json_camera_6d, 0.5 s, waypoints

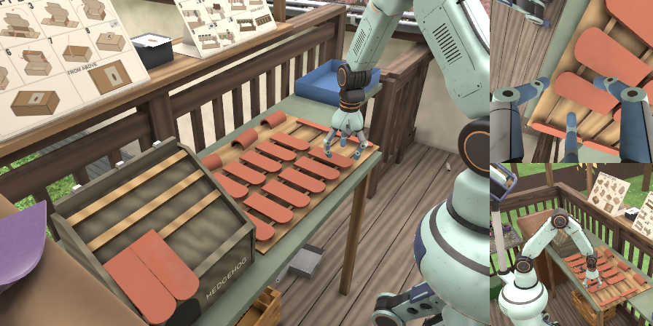R 314 -40 1188, 3 82 57, -74 -36 56, 77, tips 0 -46 147, 41 23 147, -40 23 146. Base. Camera 728, -4 -82 -57
{"arm": {"position": [0.314, -0.040, 1.188], "rotation": [-0.667, 0.439, -0.602, -0.744, -0.360, 0.562], "gripper": 0.077, "thumb": [0.000, -0.046, 0.147], "index": [0.041, 0.023, 0.147], "middle": [-0.040, 0.023, 0.146]}, "base": [0.000, 0.000, 0.000]}

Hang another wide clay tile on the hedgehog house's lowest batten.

{"arm": {"position": [0.319, -0.041, 1.195], "rotation": [-0.666, 0.445, -0.599, -0.745, -0.357, 0.563], "gripper": 0.077, "thumb": [0.000, -0.046, 0.147], "index": [0.041, 0.023, 0.147], "middle": [-0.041, 0.024, 0.146]}, "base": [0.000, 0.000, 0.000]}
